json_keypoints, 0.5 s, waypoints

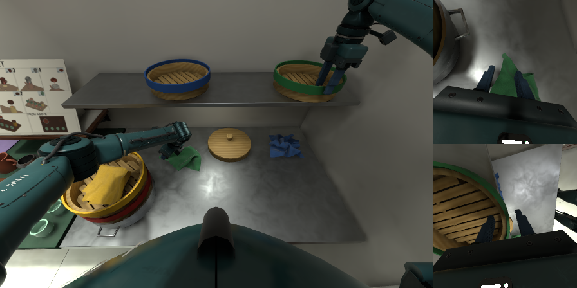R 587 -337 381, 0 0 -100, -100 -1 0, 45. L 588 224 59, 25 48 -84, 89 -46 1, 43. Base. Head 0 46. Camera 110 0 612, 70 0 -72, 0 -100 0
{"right": {"points": [586.9, -337.5, 501.2, 619.1, -336.8, 381.1, 554.3, -337.5, 381.2]}, "left": {"points": [557.9, 167.0, 159.9, 616.5, 209.8, 59.2, 560.1, 238.9, 58.7]}, "base": [0.0, 0.0, 0.000], "head": [-0.001, 0.800]}

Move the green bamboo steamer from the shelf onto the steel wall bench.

{"right": {"points": [586.8, -336.8, 474.3, 619.1, -337.1, 354.3, 554.3, -337.8, 354.4]}, "left": {"points": [557.9, 167.1, 159.9, 616.5, 209.9, 59.2, 560.1, 238.9, 58.7]}, "base": [0.1, 0.0, 0.000], "head": [0.002, 0.798]}
